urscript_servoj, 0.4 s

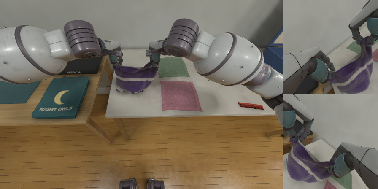R joints 86 44 -61 129 39 -86 59, 658 -63 261, 16 4 -99, 96 22 16, 0, tips 19 52 151, 26 68 154, 5 67 153. L joints 98 56 -75 132 42 -78 68, 653 130 264, 18 -3 -98, -97 15 -18, 0, tips 22 -51 152, 33 -68 155, 5 -66 154. Torso joints 473. Base. Head 0 54. Camera 192 0 624, 58 0 -81, 0 -100 0
servoj([1.5057, 0.7713, -1.0659, 2.2459, 0.6809, -1.4954, 1.0359]) # right
rq_move(255) # right
set_thumb([0.019, 0.052, 0.151]) # right
set_index([0.026, 0.068, 0.154]) # right
set_middle([0.005, 0.067, 0.153]) # right
servoj([1.7127, 0.9693, -1.3011, 2.2953, 0.7300, -1.3609, 1.1807]) # left
rq_move(255) # left
set_thumb([0.022, -0.051, 0.152]) # left
set_index([0.033, -0.068, 0.155]) # left
set_middle([0.005, -0.066, 0.154]) # left
set_torso([0.473])
set_base([0.000, 0.000, 0.0000])
set_head([0.0007, 0.9498])

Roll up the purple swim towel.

servoj([1.5663, 0.7378, -1.0267, 2.2433, 0.7092, -1.5774, 1.0523]) # right
set_thumb([0.026, 0.083, 0.137]) # right
set_index([0.029, 0.047, 0.144]) # right
set_middle([0.006, 0.057, 0.149]) # right
servoj([1.7659, 0.9746, -1.2495, 2.2808, 0.8044, -1.3693, 1.1294]) # left
set_thumb([0.026, -0.085, 0.136]) # left
set_index([0.029, -0.045, 0.143]) # left
set_middle([0.006, -0.056, 0.148]) # left
set_base([0.000, 0.000, -0.0003])
set_head([0.0007, 0.9524])
